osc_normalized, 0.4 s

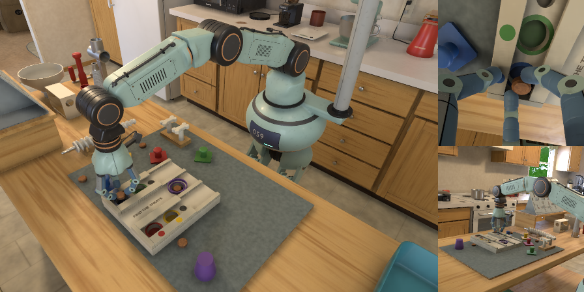R 669 -38 64, 0 -4 -100, 29 96 -4, 26, tips 0 -21 147, 18 11 146, -18 11 147. Base. Camera 894 508 626, -59 -53 -61, -68 73 3

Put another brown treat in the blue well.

[0.000, 0.000, 0.000, 0.000, 0.000, 0.000, 0.53, 0.000, -0.029, -0.002, 0.040, 0.017, 0.003, -0.030, 0.015, 0.001, 0.000, 0.000, 0.000]
